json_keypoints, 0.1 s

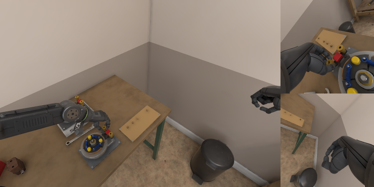R 421 -427 291, 0 0 -100, 95 31 0, 0, tips 15 32 90, 16 47 92, 5 37 62, -8 34 55, -18 33 50. L 500 167 78, 1 0 -100, -47 88 0, 12, tips 19 -27 104, 21 -54 105, 4 -49 105, -9 -36 47, -18 -35 43. Base. Camera 137 -3 641, 73 -2 -68, -3 -100 0
{"right": {"points": [420.9, -427.0, 411.4, 411.5, -430.6, 291.4, 430.5, -424.3, 291.4], "thumb": [14.8, 32.0, 90.4], "index": [15.7, 47.3, 92.2], "middle": [5.3, 36.8, 62.2], "ring": [-8.3, 33.5, 55.3], "little": [-18.2, 33.0, 50.1]}, "left": {"points": [499.0, 167.1, 198.4, 492.3, 181.3, 78.4, 507.2, 153.4, 78.5], "thumb": [19.1, -27.3, 104.4], "index": [20.8, -54.2, 105.5], "middle": [4.2, -48.9, 105.3], "ring": [-8.6, -36.0, 47.0], "little": [-18.3, -34.9, 42.8]}, "base": [0.0, 0.0, 0.000]}

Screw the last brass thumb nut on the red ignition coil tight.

{"right": {"points": [420.5, -427.1, 411.5, 411.1, -430.8, 291.5, 430.1, -424.5, 291.5], "thumb": [14.5, 31.9, 90.6], "index": [15.7, 47.4, 92.2], "middle": [5.5, 36.8, 62.0], "little": [-18.1, 33.0, 50.2]}, "left": {"points": [497.2, 165.9, 198.8, 489.9, 181.4, 78.8, 505.7, 150.9, 78.8], "thumb": [17.1, -26.3, 104.4], "index": [20.9, -55.6, 105.3], "middle": [4.2, -51.9, 105.3], "ring": [-8.8, -36.2, 47.0], "little": [-18.0, -34.9, 42.8]}, "base": [0.1, 0.0, 0.000]}
